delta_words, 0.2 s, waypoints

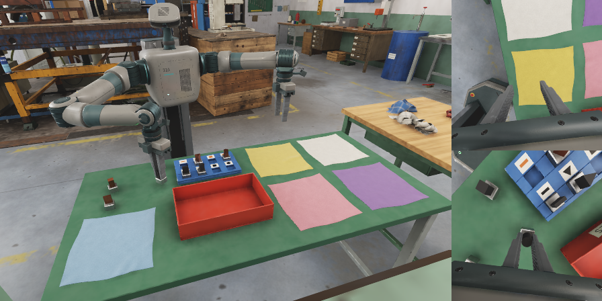R -281 588 819, 0 100 0, 83 0 -55, 21. L 246 465 1096, 0 100 0, 27 0 -96, 63. Base. Camera 653, -1 51 86, 100 3 0

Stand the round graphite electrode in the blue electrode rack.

R right 7 up 41 away 1 tipaway 0 close 21 L right 0
